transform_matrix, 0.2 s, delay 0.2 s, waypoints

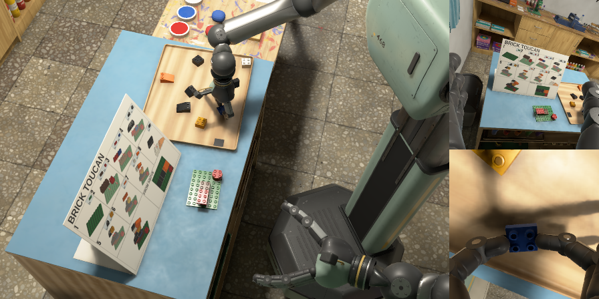R 394 -375 806, 0 0 -100, 12 -99 0, 25, tips 0 -24 129, 23 89 140, 0 19 131, -23 90 139. L 510 287 1266, 70 -67 -25, -61 -74 26, 126, tips 0 76 145, 23 -74 147, 0 -74 147, -23 -74 147. Base. Camera 733 586 2166, -18 -50 -85, -95 32 2
right matrix: 0.993 0.117 -0.002 0.394 0.117 -0.993 -0.002 -0.375 -0.002 0.001 -1.000 0.806; gripper: 0.025; thumb: 0.000 -0.024 0.129; index: 0.023 0.089 0.140; middle: 0.000 0.019 0.131; ring: -0.023 0.090 0.139
left matrix: 0.357 -0.615 0.703 0.510 0.033 -0.744 -0.667 0.287 0.934 0.261 -0.245 1.266; gripper: 0.126; thumb: 0.000 0.076 0.145; index: 0.023 -0.074 0.147; middle: 0.000 -0.074 0.147; ring: -0.023 -0.074 0.147
base: 0.000 0.000 0.000

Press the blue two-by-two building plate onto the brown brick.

right matrix: 0.993 0.120 0.002 0.394 0.120 -0.993 -0.005 -0.376 0.002 0.005 -1.000 0.828; gripper: 0.011; thumb: 0.000 -0.021 0.128; index: 0.023 0.083 0.143; middle: 0.000 0.014 0.129; ring: -0.023 0.086 0.141
left matrix: 0.356 -0.615 0.704 0.510 0.033 -0.744 -0.667 0.287 0.934 0.260 -0.245 1.266
